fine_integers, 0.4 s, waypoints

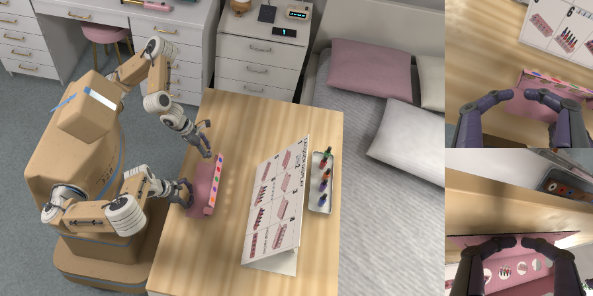R 430 -41 6, 60 35 -72, -31 93 20, 6, tips 0 -12 130, 0 11 130. L 470 104 103, 60 0 -80, 28 -94 21, 15, tips 0 16 130, 0 -15 131. Base. Camera 586 -772 1404, -5 57 -82, 99 16 5
43024,-4101,644,-2863,23948,3892,552,0,-1151,13016,0,1062,13010,46951,10418,10275,28322,5170,9493,1454,0,1580,12952,0,-1533,13075,0,0,0

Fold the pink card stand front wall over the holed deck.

43012,-4132,-129,-2881,24042,3953,1415,0,-1954,13615,0,1089,13026,48022,9238,13026,26974,9253,7517,1452,0,1631,12947,0,-1534,13066,11,-11,4
